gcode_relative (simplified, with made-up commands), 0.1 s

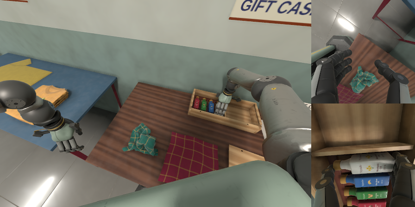R 556 -609 848, -2 -2 -100, -85 53 1, 126, tips 0 -78 143, 23 77 145, 0 77 145, -23 72 147. L 410 303 1014, -1 0 -100, 100 -1 -1, 56, tips 0 38 145, 23 -36 146, 0 -36 146, -23 -36 146. Base. Head -12 50. Camera 130 -14 1534, 63 -14 -77, -21 -98 0

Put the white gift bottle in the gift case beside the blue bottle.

T1 G91 G1 X0.0 Y0.0 Z4.9 A-0.7 B0.5 C0.2 S122.6
T2 G91 G1 X0.1 Y-0.4 Z0.1 A0.0 B0.0 C0.0 S55.3
